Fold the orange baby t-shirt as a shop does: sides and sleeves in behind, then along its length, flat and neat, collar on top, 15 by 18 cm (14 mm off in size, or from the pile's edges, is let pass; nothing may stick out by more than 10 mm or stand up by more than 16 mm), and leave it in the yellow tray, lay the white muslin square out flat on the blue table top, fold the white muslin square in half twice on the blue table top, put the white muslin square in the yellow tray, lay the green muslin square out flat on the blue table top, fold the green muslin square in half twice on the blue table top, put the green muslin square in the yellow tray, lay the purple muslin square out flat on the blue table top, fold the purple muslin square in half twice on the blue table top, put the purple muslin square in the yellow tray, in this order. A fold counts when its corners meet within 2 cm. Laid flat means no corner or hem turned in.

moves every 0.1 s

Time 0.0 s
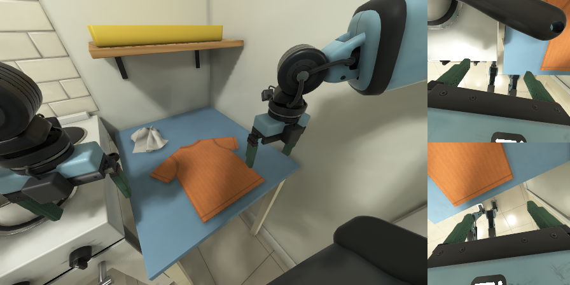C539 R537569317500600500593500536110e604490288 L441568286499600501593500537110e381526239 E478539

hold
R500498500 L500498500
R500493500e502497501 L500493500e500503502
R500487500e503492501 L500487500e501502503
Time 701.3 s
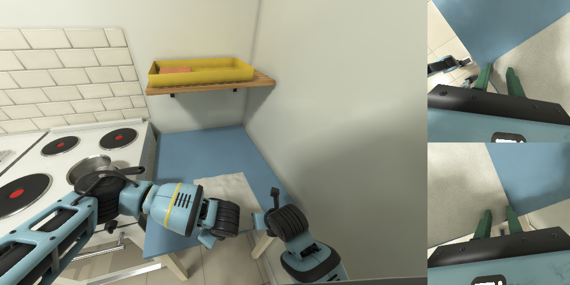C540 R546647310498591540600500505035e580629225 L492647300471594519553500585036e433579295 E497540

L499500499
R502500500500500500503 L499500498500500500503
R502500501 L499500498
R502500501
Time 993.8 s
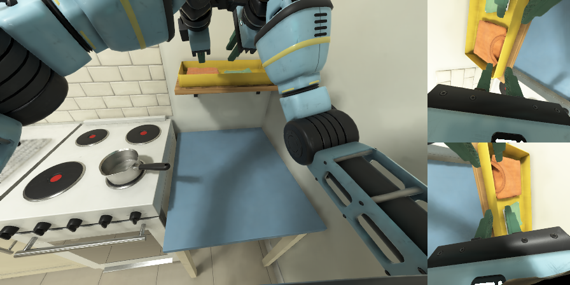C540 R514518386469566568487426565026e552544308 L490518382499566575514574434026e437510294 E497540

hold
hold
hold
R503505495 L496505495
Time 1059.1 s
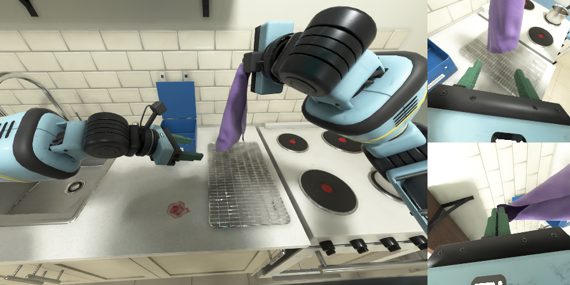C540 R521519352478521595503598480002e596551302 L486572331569557545553504415068e377543277 E497540

L518496495505485495500
L517495497506486494503
L516495497506487494500
L515495497506488494500
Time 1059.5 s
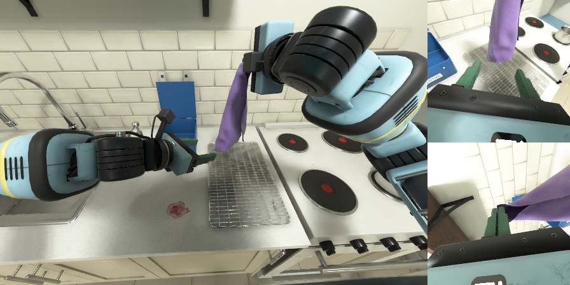C540 R521519352478521595503598480002e596551301 L494570329561546565571505429071e384550282 E497540

L513496498506490494500
L511497499505492495500e515512510
L506498499e509505506
L502499499501499499500e503501502
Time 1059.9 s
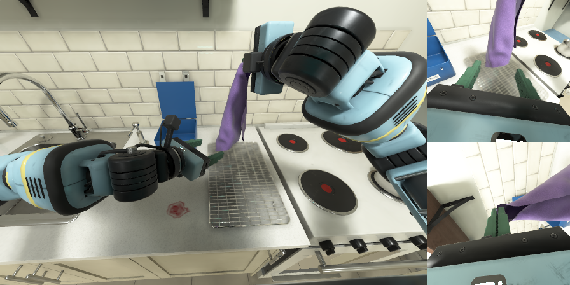C540 R521519352478521595503598480002e596551301 L498569328557538572577505437071e390555287 E497540

L500501500
hold
hold
R500500500
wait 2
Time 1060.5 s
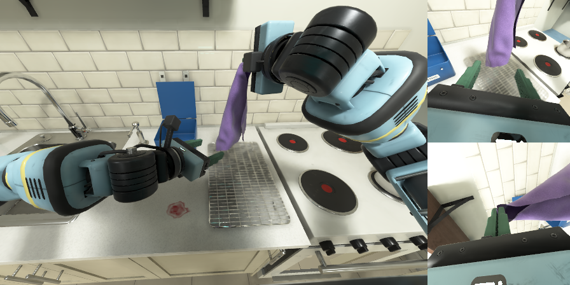C540 R521519352478521595503598480002e596551301 L498569328557538572577505436071e390555287 E497540

L503502504
L507504508
L511505512
L513506515
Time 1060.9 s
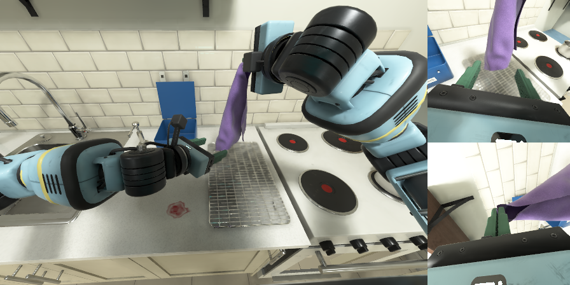C540 R521519352478521595503598480002e596551302 L501571332557538572577505436071e392556288 E497540

L515507517
L516508518
L515507517
L514506516
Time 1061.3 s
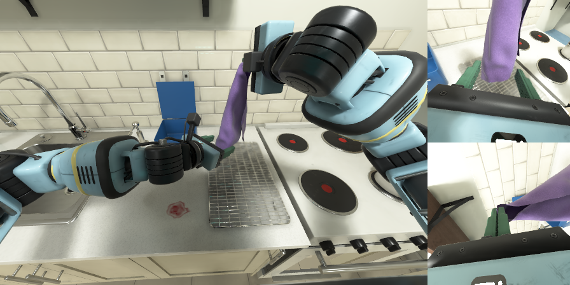C540 R521519352478521595503598480002e596551301 L508574340557538572577505436071e399559292 E497540

L512505513e512500506
L508504510
L504502506
hold
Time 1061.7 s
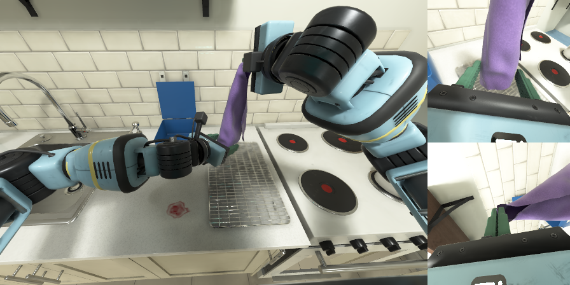C540 R521519352478521595503598480002e596551301 L511575343558538572577505436071e403559294 E497540

hold
L500500500500499500484
L500500500
L500500500500500500500
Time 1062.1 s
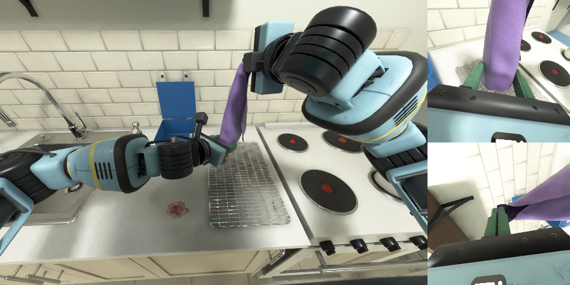C540 R521519352478521595503598480002e596551302 L511575343557538573578505437056e404559294 E497540

hold
hold
L500499500500500500490
L500499500500500500490
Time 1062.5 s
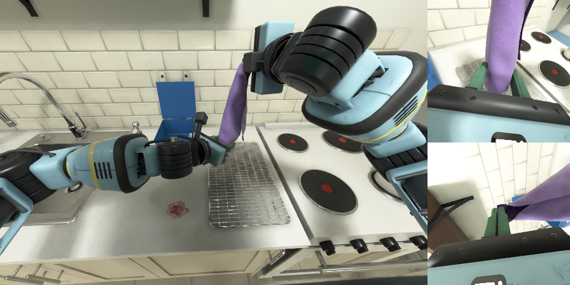C540 R521519352478521595503598480002e596551302 L511575343557538573577505437045e403559294 E497540

L500500500500500500490
hold
hold
hold
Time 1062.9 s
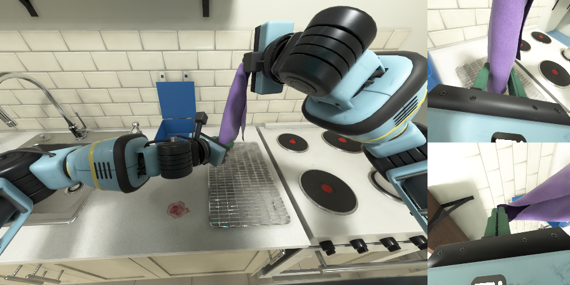C540 R521519352478521595503598480002e596551302 L511575343557538573577505437035e403559294 E497540

L500500500500500500490
L500500500500500500490
L500500500500500500491
hold
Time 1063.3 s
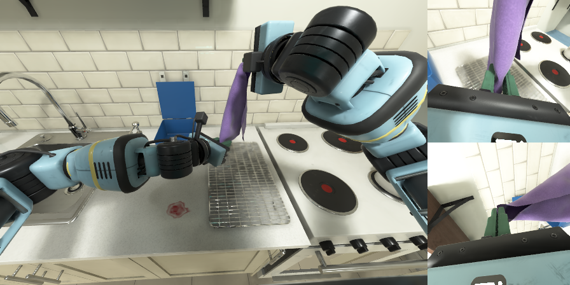C540 R521519352478521595503598480002e596551302 L511575343557538573577505437016e403559294 E497540

hold
hold
L500500500500500500492
L500500500500500500492
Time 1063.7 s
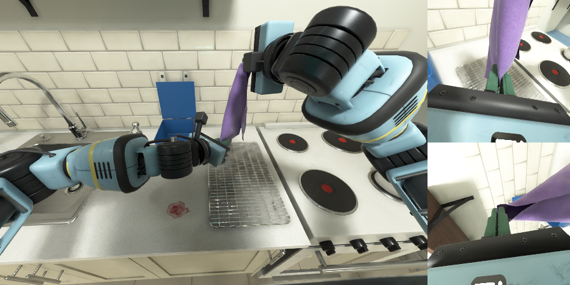C540 R521519352478521595503598480002e596551302 L511575343557538573577505437005e403559294 E497540

L500500500500500500495
hold
hold
hold
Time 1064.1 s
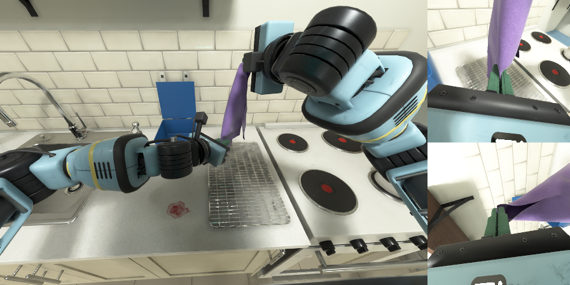C540 R521519352478521595503598480002e596551302 L511575343557538573577505437002e403559294 E497540

hold
hold
hold
hold
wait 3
